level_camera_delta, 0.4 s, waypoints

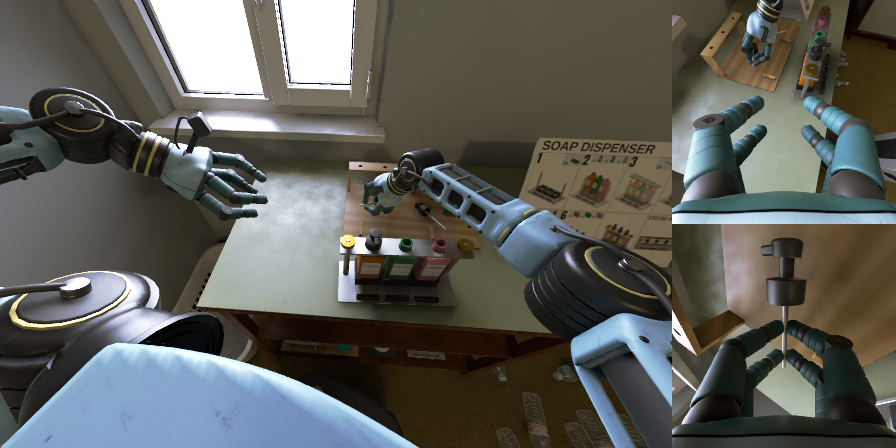R 106 473 471, -30 87 40, 24 47 -85, 0, tips 19 -7 131, 19 9 131, -19 8 131, -19 -8 130. L -147 282 303, 75 64 17, 22 0 -98, 40, tips 19 28 131, 19 -28 131, -19 -28 131, -19 29 131. Base. Camera 533, 0 77 64, 100 0 0

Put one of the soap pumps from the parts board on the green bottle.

R510445456512448480500t500513494i500480490m500482490r500518490 L521489505487486512491t500497500i500504500m500504500r500496500 B500500500
